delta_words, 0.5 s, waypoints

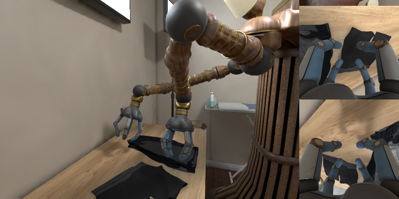R -149 358 877, -30 90 -32, 95 30 -4, 66, tips 0 -43 179, 42 0 179, 0 43 179, -42 0 179. L 115 366 669, -19 90 -39, 39 -29 -87, 66, tips 0 43 179, 43 0 179, 0 -43 179, -43 0 179. Camera 465, 0 16 99, 100 2 0

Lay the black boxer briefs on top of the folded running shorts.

R right 74 down 10 near 118 tipaway 14 cw 2 tipright 13 close 1t500500500i501500500m500500500r500500500 L right 11 down 5 near 52 tipaway 19 ccw 16 tipright 5 open 1t500500501i500500500m500500501r500500501
